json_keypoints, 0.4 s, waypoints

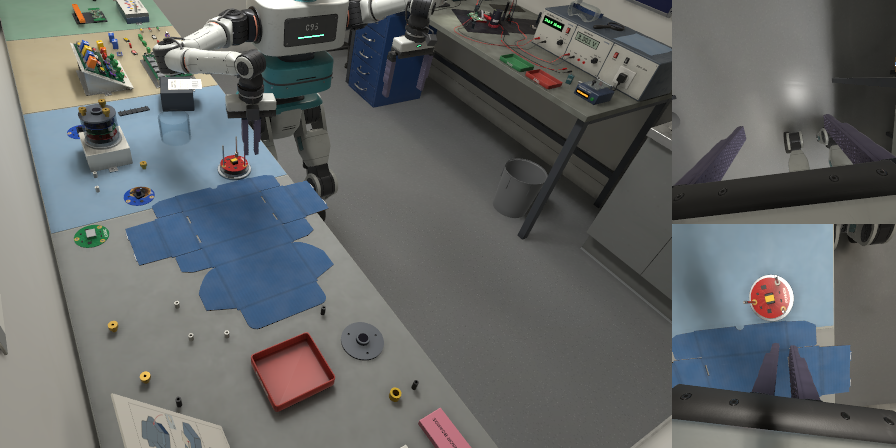R 486 -368 131, 0 0 -100, 26 97 0, 17. L 490 155 235, 0 0 -100, 0 -100 0, 128. Base. Camera 1565 -834 948, -59 44 -68, 51 85 11
{"right": {"points": [485.8, -368.3, 250.8, 481.4, -386.2, 130.8, 490.9, -350.8, 130.7]}, "left": {"points": [489.6, 155.4, 355.2, 489.8, 81.3, 235.3, 489.7, 229.3, 235.2]}, "base": [0.0, 0.0, 0.000]}

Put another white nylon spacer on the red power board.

{"right": {"points": [486.8, -368.2, 250.3, 482.1, -386.1, 130.3, 491.6, -350.7, 130.3]}, "left": {"points": [490.6, 155.3, 354.6, 490.7, 81.3, 234.6, 490.5, 229.3, 234.5]}, "base": [112.9, -0.1, -0.002]}
